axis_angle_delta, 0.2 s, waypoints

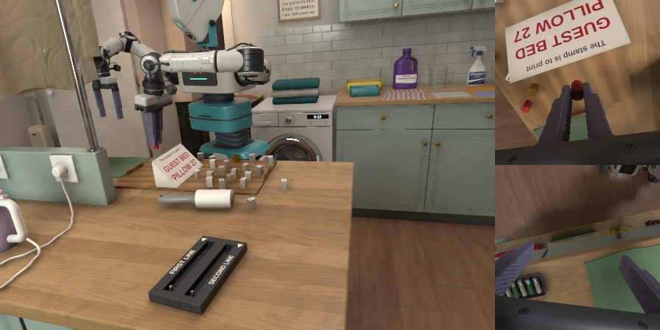R 374 -343 174, 0 0 -100, 0 100 0, 128. L 491 111 138, 1 -20 -98, 98 18 -2, 17. Base. Camera 1181 1081 433, -72 -60 -34, -61 79 -8

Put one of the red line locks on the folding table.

right position: -0.1 0.0 -0.1; rotation: -0.96 0.26 -0.13 0.1
left position: 0.1 6.4 0.0; rotation: 0.15 0.03 0.99 13.7; gripper: 0.0
base: 0.0 0.0 -0.1
